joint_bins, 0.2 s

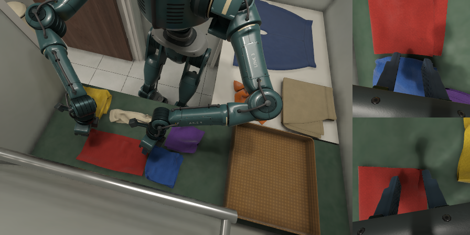R joints 78 16 -101 72 61 -80 126, 570 -116 849, 27 -27 -92, -87 -47 -11, 33. L joints 72 44 -96 103 53 -59 -20, 511 154 851, 40 -13 -91, -92 -3 -40, 33. Torso joints 420. Base. Camera 575 290 1530, -33 -13 -93, -48 88 5

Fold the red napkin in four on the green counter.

130 131 127 135 128 131 109 78 137 123 122 118 140 129 101 77 128 128 128 128
